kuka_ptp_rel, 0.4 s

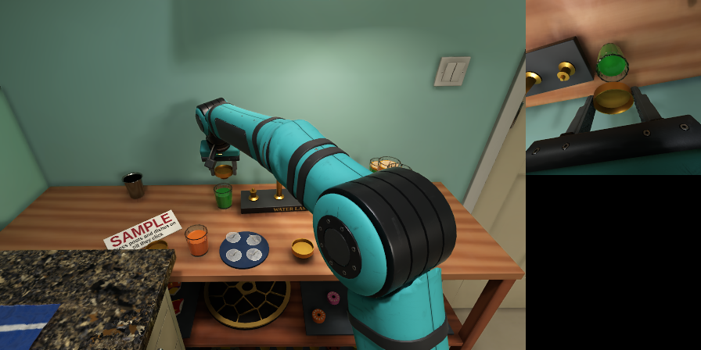R joints -23 20 80 -9 62 29, 867 314 124, 34 -1 -94, 4 100 1, 58. Base. Camera 46 242 609, 85 -5 -53, -8 -100 -2

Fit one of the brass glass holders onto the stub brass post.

PTP_REL {A1 3.91, A2 -3.57, A3 4.57, A4 1.48, A5 -1.61, A6 -5.41}
GRIP(44.1)
